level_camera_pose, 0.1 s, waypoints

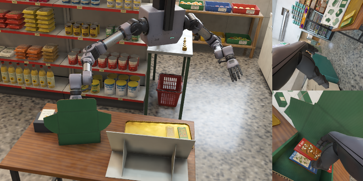R -284 1005 1337, 0 100 0, 15 0 -99, 47, tips 15 17 124, 23 78 125, 5 79 125, -14 78 122, -34 73 109. L 704 914 1712, 35 78 -51, 37 38 85, 96, tips 15 12 123, 26 -105 124, 5 -106 125, -16 -106 122, -40 -102 103. Base. Camera 1137, 2 52 86, 100 -4 0
R429751584500600500515500401047t500500500i500500500m500500500r500500500l500500500 L676728678535578449537538585096t500500500i500500500m500500500r500500500l500500500 B500500500

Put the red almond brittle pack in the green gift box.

R429766584500600500515500401032t502517497i499490499m500496499r500498500
